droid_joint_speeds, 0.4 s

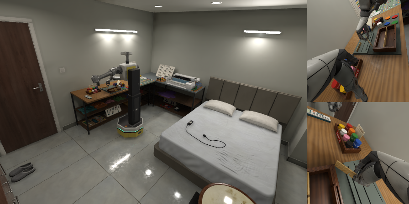R joints 39 17 -63 99 19 -69 37, 580 76 106, 2 -5 -100, 77 64 -1, 0, tips 18 45 133, 25 60 134, 6 59 132, -11 43 72. L joints 7 77 -28 127 69 -44 -2, 490 361 183, 0 0 -100, -69 72 0, 104, tips 9 10 133, 25 -112 135, 6 -113 135, -11 -113 131. Torso joints 859. Base. Camera -1954 1803 1179, 55 -72 -43, -78 -63 5

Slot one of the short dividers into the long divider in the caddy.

[0.18, 0.26, -0.20, 0.31, 0.69, 0.25, -0.83, 1.00, 0.000, 0.000, 0.000, 0.000, 0.000, 0.000, 0.000, 0.000, 0.000, 0.000, 0.000, 0.000, 0.00, 0.00, 0.00, 0.00, 0.00, 0.00, 0.00, 0.00, 0.000, 0.000, 0.000, 0.000, 0.000, 0.000, 0.000, 0.000, 0.000, 0.000, 0.000, 0.000, 0.000, 0.000, 0.000, 0.000]
